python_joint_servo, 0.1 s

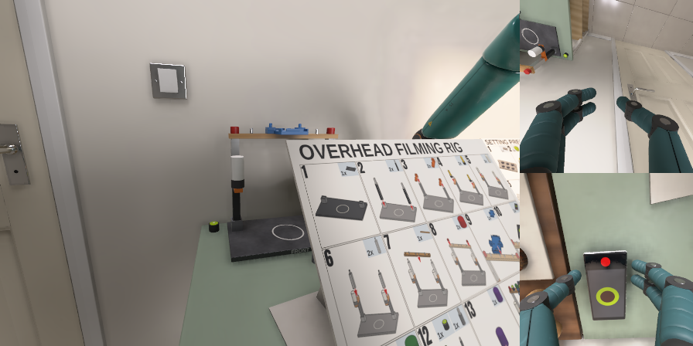R joints 88 112 -134 71 -39 47 73, 202 -741 27, -1 1 -100, 55 84 0, 70, tips 0 -44 146, 12 43 147, -12 43 147. L joints 149 -11 96 48 103 109 64, 576 -2 532, 38 -18 -91, 42 91 0, 28, tips 0 23 145, 12 -22 147, -12 -22 147. Torso joints 450. Base. Head -46 11. Camera 170 -67 268, 69 -70 -18, -72 -70 0
right.servo_j([1.540, 1.952, -2.338, 1.244, -0.688, 0.817, 1.271])
right.gripper.move(0.070)
right.move_thumb(0.000, -0.044, 0.146)
right.move_index(0.012, 0.043, 0.147)
right.move_middle(-0.012, 0.043, 0.147)
left.servo_j([2.606, -0.186, 1.673, 0.846, 1.803, 1.895, 1.118])
left.gripper.move(0.028)
left.move_thumb(0.000, 0.023, 0.145)
left.move_index(0.012, -0.022, 0.147)
left.move_middle(-0.012, -0.022, 0.147)
torso.move(0.450)
base.move(0.000, 0.000, 0.000)
head.move(-0.800, 0.184)

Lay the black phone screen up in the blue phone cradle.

right.servo_j([1.532, 1.944, -2.344, 1.244, -0.673, 0.805, 1.264])
right.gripper.move(0.071)
right.move_thumb(0.000, -0.045, 0.146)
head.move(-0.798, 0.185)
